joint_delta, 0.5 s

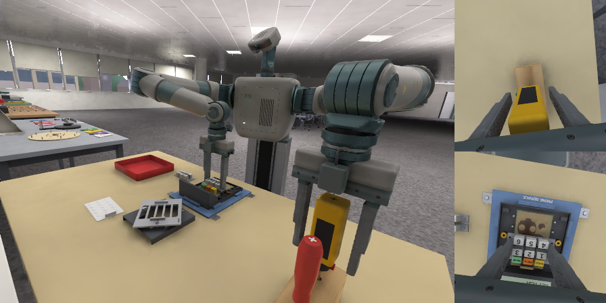R joints 97 19 -106 118 -91 75 -71, 475 -21 51, 0 0 -100, 19 98 0, 67. L joints 99 36 -103 60 100 -87 8, 761 365 131, 0 0 -100, 25 97 0, 77. Torso joints 642. Base. Camera 1103 351 376, -85 -44 -27, -47 88 5

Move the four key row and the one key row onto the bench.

R540600513561534521454490 L500500500501500500501500 B500500500
